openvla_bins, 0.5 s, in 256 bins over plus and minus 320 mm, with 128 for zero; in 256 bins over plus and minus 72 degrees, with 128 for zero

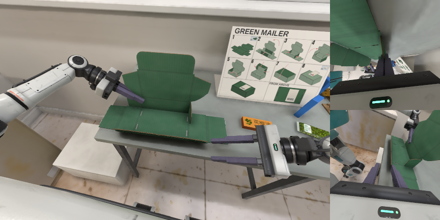R 163 128 431, -84 15 52, 16 -85 50, 46. L -100 -45 570, 84 44 31, 15 -75 65, 3. Base. Head 12 50. Camera 464, 0 -64 -76

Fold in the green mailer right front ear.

114 125 138 128 128 128 91 128 128 128 128 128 128 0 128 128 128 128 128
